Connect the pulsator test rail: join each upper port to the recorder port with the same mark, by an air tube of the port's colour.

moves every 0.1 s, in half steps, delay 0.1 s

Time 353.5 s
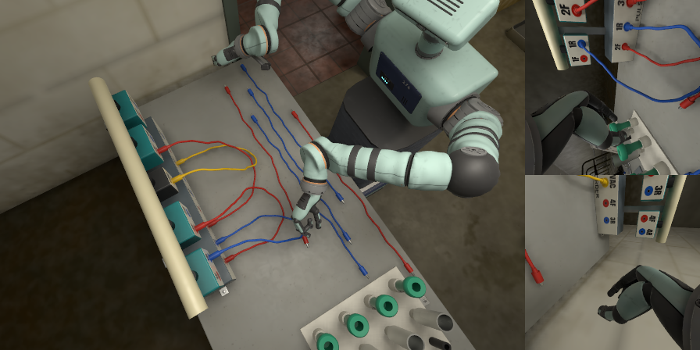C570 R459689417467569564411500454011t513523604i513556605m506537562e513635470 L526689276545569444578500562012t513478604i513444605m505463562e591626294

R503600499 L502602501
R503596502 L502596501
R504586501 L503584502
R503558499 L504558501
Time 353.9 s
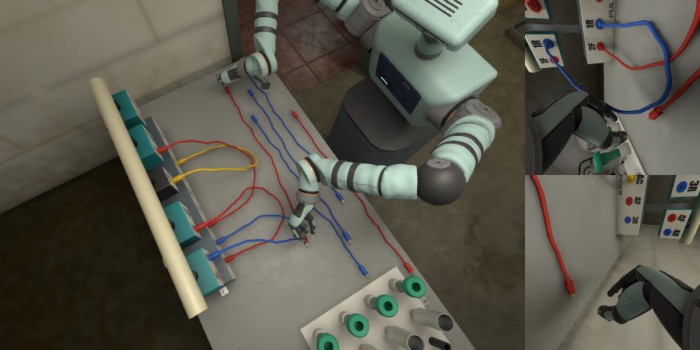C570 R459712417467569564411500455011t513523604i513556605m506537562e507643465 L526712276545569444578500563012t513478604i513444605m505463562e583636293

R503530499 L504534501
R504510501 L504512501
hold
hold
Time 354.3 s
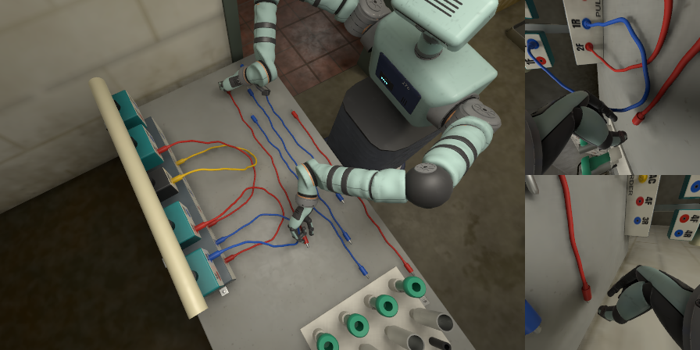C570 R459719417467570564411500454011t513523604i513556605m506537562e505647463 L526719276545569444578500563012t513478604i513444605m505463562e580642293

R503498499 L502498501
L502500501500502500500
R501506498 L503506499500516500500
R501514498 L507514500500530500500
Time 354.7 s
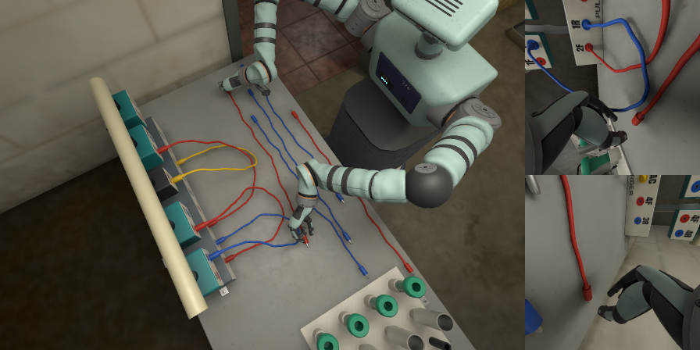C570 R459720417467570564411500454011t513523604i513556605m506537562e505648462 L526720276542569442581500558012t513478604i513444605m505463562e581642291

R501518498 L510518499502534501500
R501518498 L510520499502534501500
R501518498500498500500e494508484 L507520500500532500500
R501516498 L506518502500526500500
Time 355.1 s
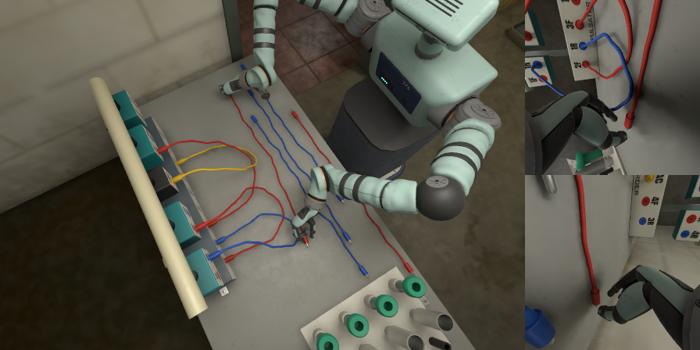C570 R459724417467569564411500454011t513523604i513556605m506537562e504650461 L527724276528570434592500539012t513478604i513444605m505463562e586644286

R501512498 L504514501502514501500
R503510499 L504508501
R503506502 L506506502500500500500
R503504502t500502500i500498500 L506504502t500498500i500502500
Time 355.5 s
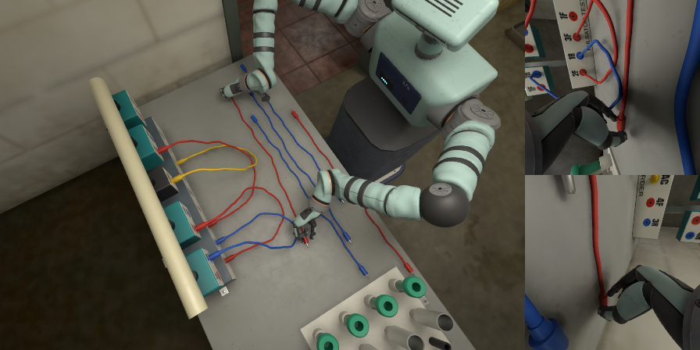C570 R459728416467570564411500454011t513523604i513556605m506537562e503651459 L527727276521570432595500530012t513478604i513444605m505463562e589646283

R502504501t500505500i500496500 L503504499t500496500i500504500
R502502501i500496500 L498504499i500505500
R503500499t500504500i500496500 Lt500496500i500505500
Rt500504500i500496500 L500498500t500496500i501505500
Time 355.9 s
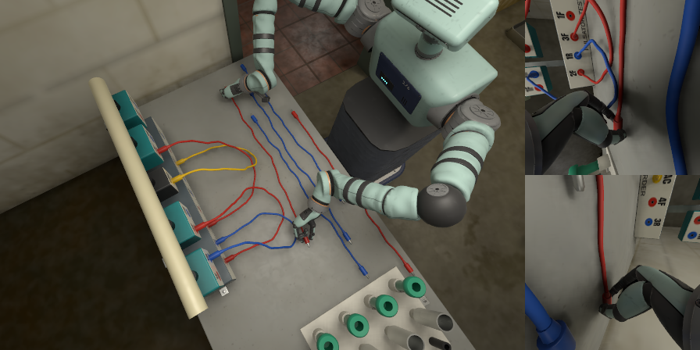C570 R459729417467570564411500454006t512527605i513553605m506537562e503652459 L527729276522570432595500530006t513474604i513448605m505463562e588647283

Rt501500500i500498500 Li501505500
R502498501t501509497i501491497m500500499 Lt501495499i501506498
Rt502516494i503484494m500500497 Lt502485495i503516494m500500498
Rt502514495i503486495 Lt502476491i504524489m501500497
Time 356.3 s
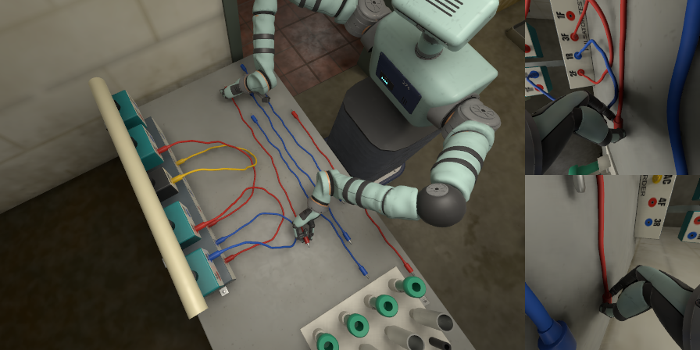C570 R459729417467570564411500454004t512528604i513551605m506537562e503652459 L527729275522570432595500530004t513473605i513450606m505463562e588647283

R503494499t502515495i503485494m500500497 L502494501t503475490i505524489
R504488498t502517493i503482492m500500497 L502488504m500500497
R505468492t502519492i503480491 L499468509t503479492i504521491m500500497
R509448487t501513495i501487495m500500497 L498450513t502486495i503514494e503470509
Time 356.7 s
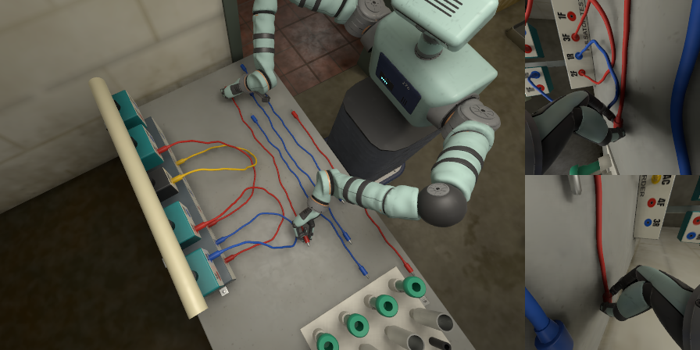C570 R459727416467570564411500454002t513529604i513550605m506537558e503651459 L526727276522570432595500530003t512472604i513451605m505463559e588646284

R510448488t501509497i501491497 L500448514t501488496i502512496m500500497
R508458491m500500497 L500458512
R503476495 L500478507m500500497
Rm500500498
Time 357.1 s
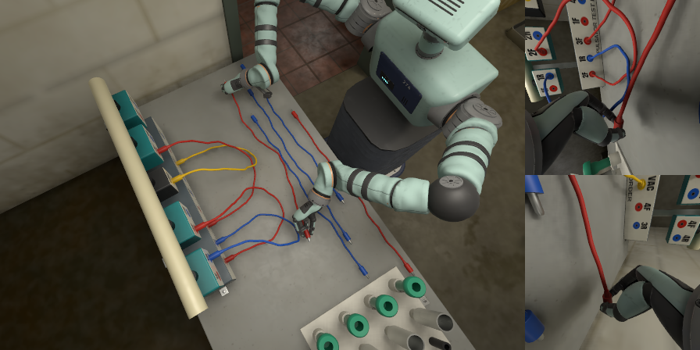C570 R460718414466570563411500453003t512528604i513551605m506537555e505647460 L526718279521570432595500530003t512473604i513451606m505463556e590640285

hold
L502496501m500499498
R504496501
hold
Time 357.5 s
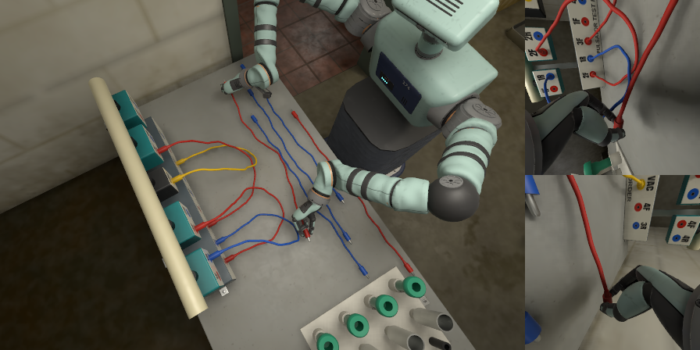C570 R460718414467570564411500454003t512528604i513551605m506537553e505646460 L526718279522570432595500530004t512473604i513451606m505462553e590640285

R504492498 L506492506
R507484493 L512484518
R512468486500498500500 L521468530500502500500
R516448479498494499500 L529450540500504500500
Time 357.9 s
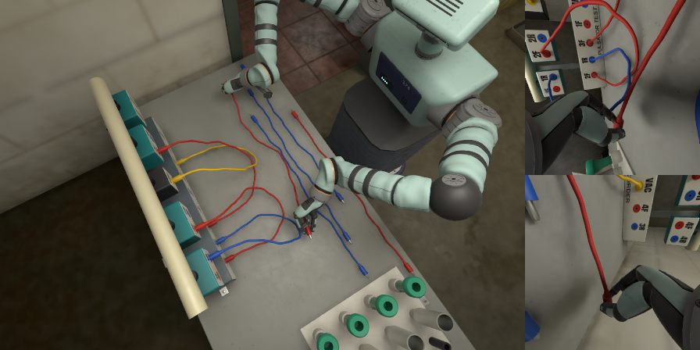C570 R461715412466570563412500453003t512528604i513551605m506537553e505645459 L528714282521570432596500529004t512473604i513451606m505462553e591637286

R518430476498488499500 L528432537502510501500t502486496i502514495
R520418477498478499500 L520418525502520501500t502484495i503516494
R519410479498468499500 L512410515503526499500t503482494i504518493
R518404480497464501500e528476545 L507406507503528499500t503479492i504520491
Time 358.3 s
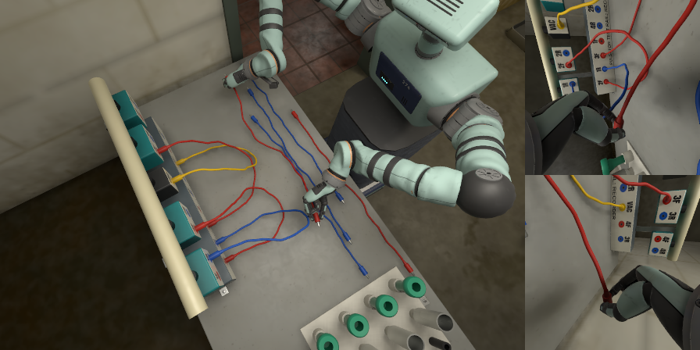C570 R464700407459571558419500442003t512528604i513551605m506537553e508640463 L531700288513571430598500518004t512473605i514451606m505462553e598630285

R515410477497464501500t502512497i502488496m500501499e526478536 L502410501503530502500t503477491i501522489e571482482
R515422469498464499500t502514496i503486495e519486526 L496422499503532502500t505477490i495522489
R514440457497464501500t502516494i503484493e511488509 L489442498503532502500i501524488
R512462441496464499500t502519493i503482492e498496492 L483462493503532502500
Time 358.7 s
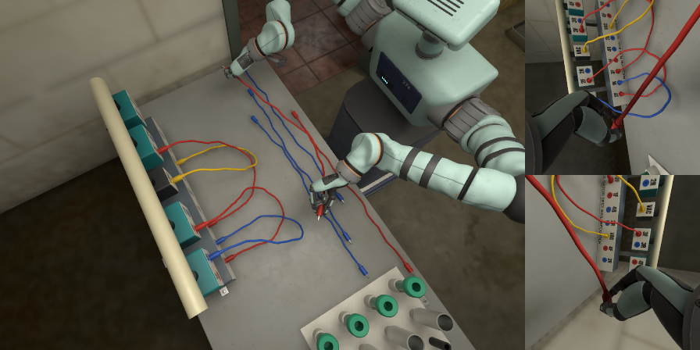C570 R467682400445572543438499422003t512529604i514551605m506538553e514635472 L530682289495572431600501494001t507470604i515451606m505462553e615625281

R512474431497462498500t503521491i503480490e492500480 L477476492502532501500
R512480427498462499500t503522491i504479491e490496475 L475480491502532501500t507480493i502522490
R515482426497462501500 L475480491503532502500t507483494i502520491
R515480426496462499500 L477480492503532502500t507481493i502522490
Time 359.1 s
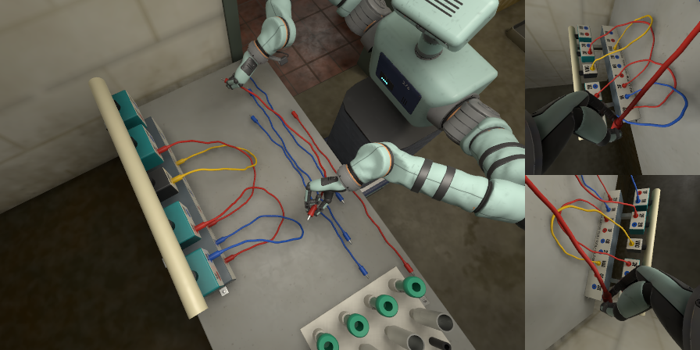C570 R469677382435573522466498406003t512529604i513550605m506538552e512634467 L523677287476574437595502467001t507471604i515451606m505462553e622629277

R514480428494462498500 L476480494502532504500t508478491i503524488
R512482427496462499500 L476482494502532504500t508477490i504525488
R512484427496462499500 L474482492503532502500
R512484427496462499500 L474482492502532501500
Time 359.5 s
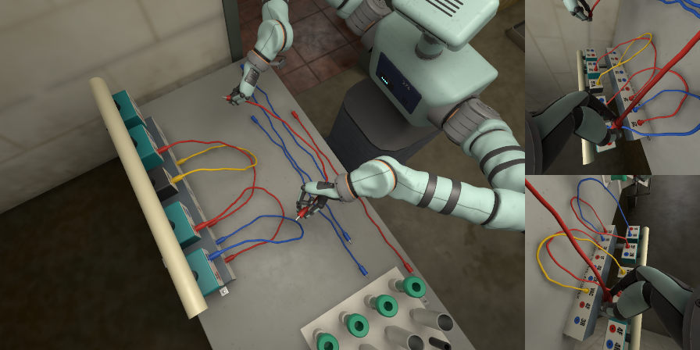C570 R472673367432573503491496400003t512529604i513550605m506538552e511634462 L518674285462575445585505448002t507471604i514451606m505462553e623631276

R511484428496464499500 L474480492502532501500
R511482428496464499500 L474480492503532502500
R512482427497462498500 L475480491502532504500
R510482426496462499500e488510445 L475480491501532503500
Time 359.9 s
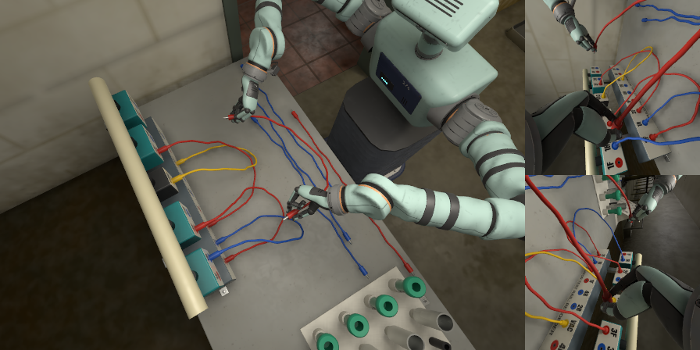C570 R474670349435574482519493402003t512529604i513550605m506538552e508635454 L511670284450575458570507429002t507471604i513451606m505462553e621634274

R510482430496464499500e487520444 L474482492501530503500
R510484437497466501500 L477484495503528502500
R507488452497474501500 L482488498502524501500
R506490473497484501500 L490490501501514503500
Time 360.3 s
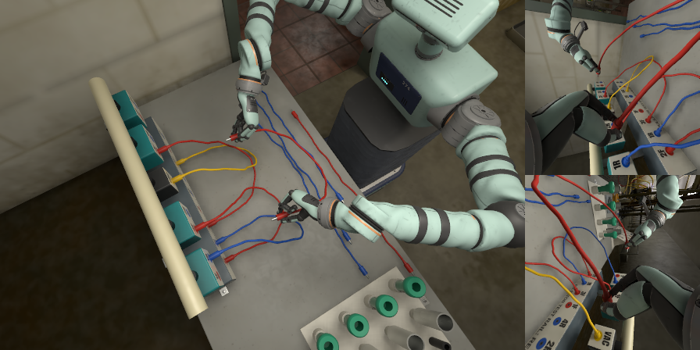C570 R476667333443574465544491411003t512529604i513550605m506538552e505639442 L505667282441575471553510416002t507471604i513451606m505462553e615641273

R504494491 L498492503501506503500t507479492i504522490
R504496501499498502500t503519492i503482492 Lt507482494i504519492
Rt503512496i502489496 Lt506489497i502513495
Rt502509497i501491497 Li502512495
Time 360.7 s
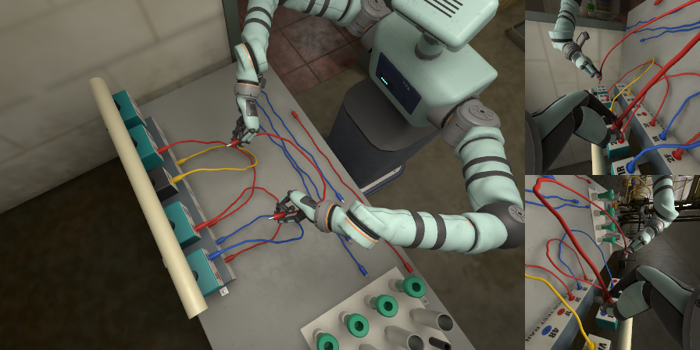C570 R477666331444573461548490413003t512529604i513550605m506538552e504642438 L504666282439575474549510413003t507472604i513451606m505462553e613643273

Lt505488497
Rt501509497
hold
B502501500
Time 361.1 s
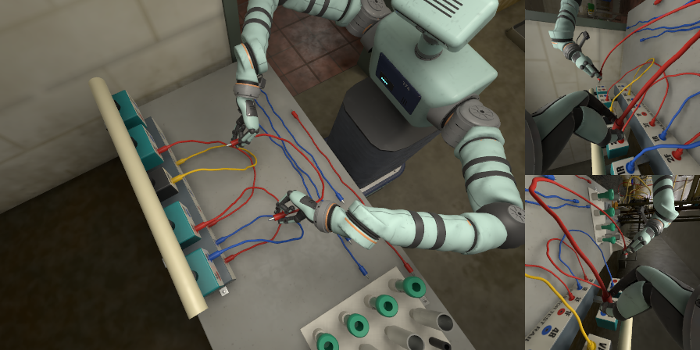C570 R476666330444573461548490413003t513528604i513551605m506538552e504642438 L504666282439575474549510413004t509473605i513452605m505462553e613643273

Lt502486496i502511496 B511506501
B524513501
B535519502
B538520502
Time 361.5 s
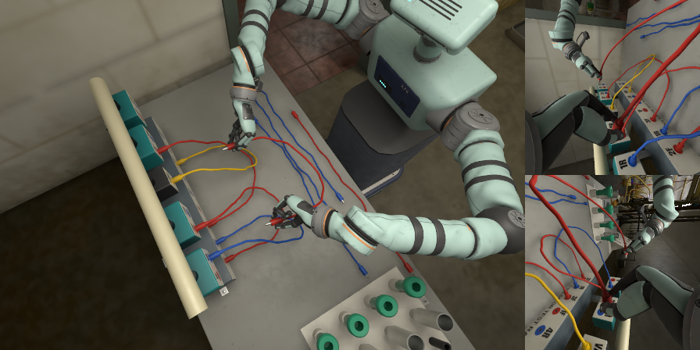C570 R473665325444573460549490413003t513528604i513551605m506538552e501642433 L500665276438574474549510413004t508473604i514451605m505462553e610643268

B534518502
B523512501
hold
hold
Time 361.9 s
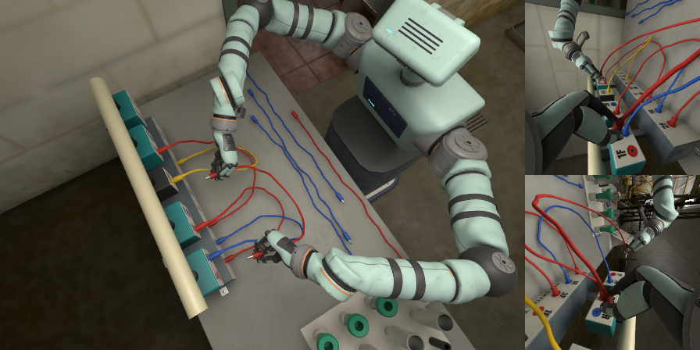C570 R464667308445574461549491413003t513528604i513551605m506538552e492641419 L492668260439575475550511414003t508473604i514451605m505462553e602643254

Lt502487496
hold
hold
R495504492501500498500 L495506492501500498500
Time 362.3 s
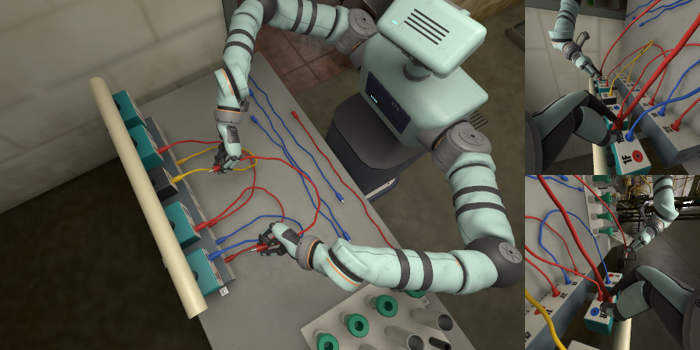C570 R466666312444573460549490413003t513528604i513551605m506538552e492641419 L493666263439575474549510414003t507472604i514451605m505462553e602642254

L502496501
hold
hold
hold
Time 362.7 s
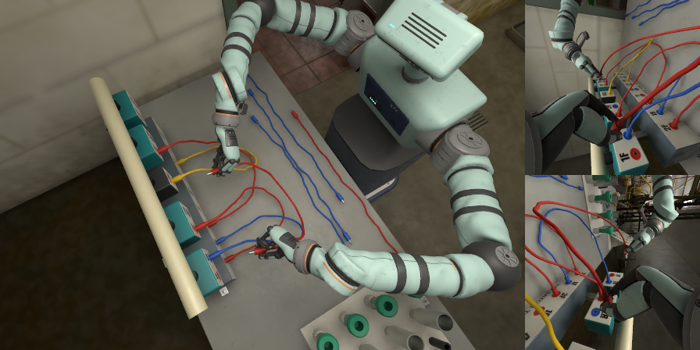C570 R465666311445573460549490413003t513528604i513551605m506538552e492642419 L493666262439575474550510414003t506472604i514451605m505462553e602643254

hold
hold
hold
hold
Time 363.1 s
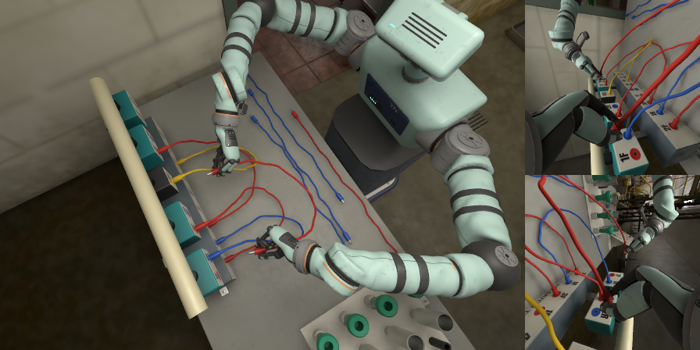C570 R465666311445574461549490413003t513528604i513551605m506538552e492642419 L493666262439575474550510414003t506472604i514451605m505462553e602643254

hold
hold
hold
hold
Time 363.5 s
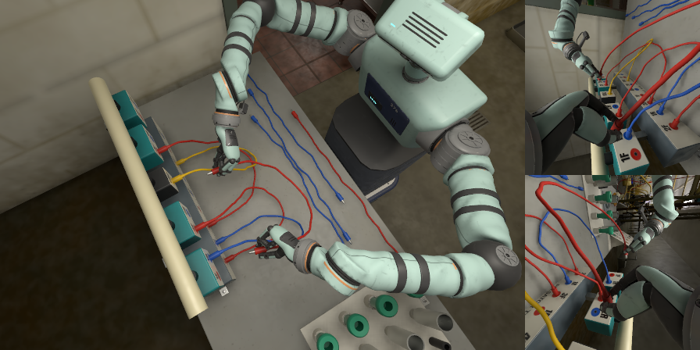C570 R465666311445573460549490413003t513528604i513551605m506538552e492642419 L493666262439575474550510414003t506472604i514451605m505462553e602643254

hold
hold
hold
hold
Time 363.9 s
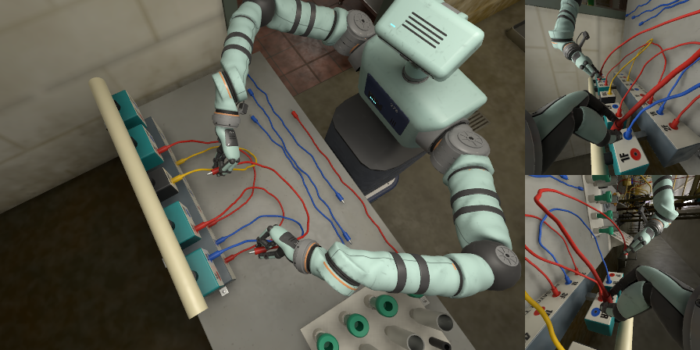C570 R465666311445573461549490413003t513528604i513551605m506538552e492642419 L493666262439575474550510414003t506472604i514451605m505462553e602643254

hold
hold
hold
hold
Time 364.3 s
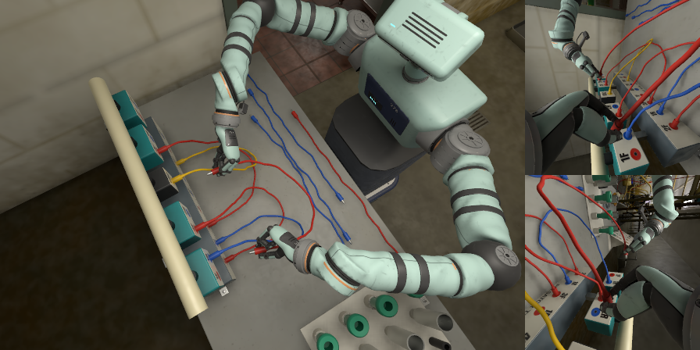C570 R465666311445573461549490413003t513528604i513551605m506538552e492642419 L493666262439575474550510414003t506472604i514451605m505462553e602643254

hold
hold
hold
hold
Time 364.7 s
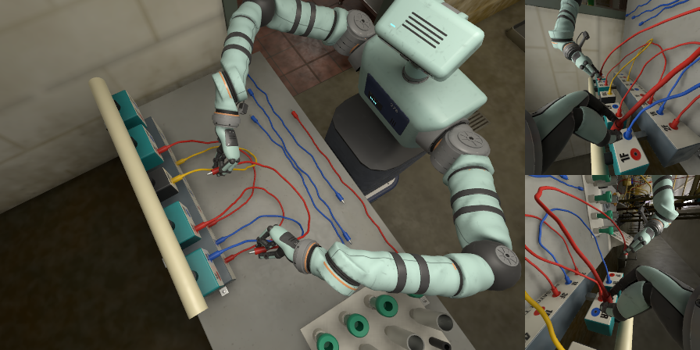C570 R465666311445573461549490413003t513528604i513551605m506538552e492642419 L493666262439575474550510414003t506472604i514451605m505462553e602643254

hold
hold
hold
hold
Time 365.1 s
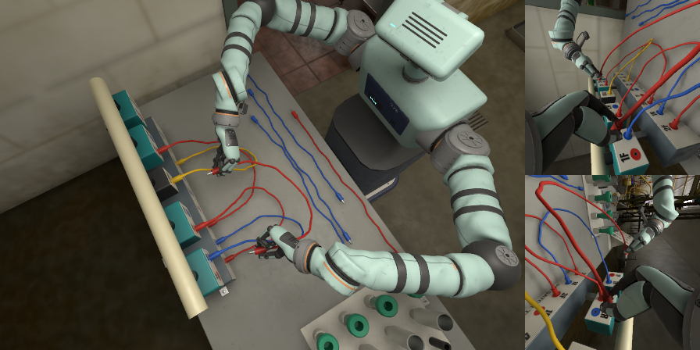C570 R465666311445573461549490413003t513528604i513551605m506538552e492642419 L493666262439575474550510414003t506472604i514451605m505462553e602643254

hold
R499510502 L502498501
R494528498 L500500500
R489554495 L495504497
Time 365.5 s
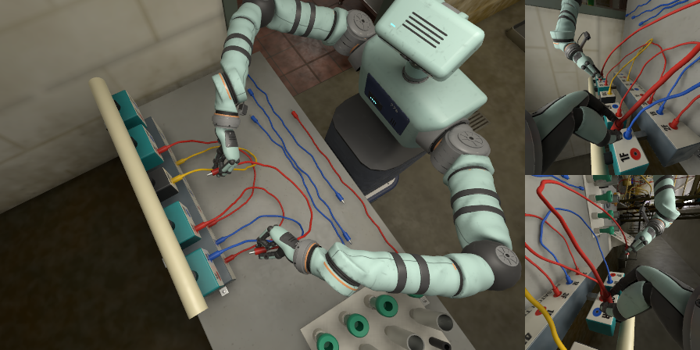C570 R465668311445573461549490413003t513528604i513551605m506538552e492642419 L493666262439575474549510414003t506472604i514451605m505462553e602643254

R484574492501500498500t500509497i502490496 L494508494
R482584491 L494510491
R482588491501498498500e490550482 L493510493
R486586493 L492514495
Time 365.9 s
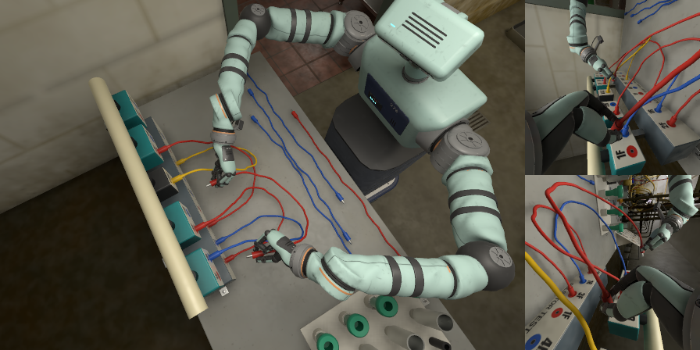C570 R461686308446574461549490413004t512528604i513550605m506538552e489651416 L491669260439575474549510414003t506472604i514451605m505462553e600644254

R489586495 L493520493
R493586496 L490524493
R497582498 L486526493
R495572497 L480526490
